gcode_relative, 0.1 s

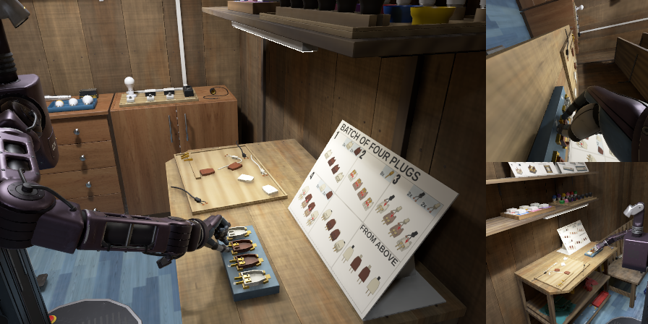R 481 -367 37, 65 -5 -76, 28 94 17, 2, tips 12 28 104, 13 50 105, 6 36 62, -8 34 55, -18 33 50. Base. Camera 270 -1044 587, 33 85 -42, 93 -37 -2

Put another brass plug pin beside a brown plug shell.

G91 G1 X-0.2 Y0.0 Z1.7 A0.0 B0.0 C0.0 S1.9
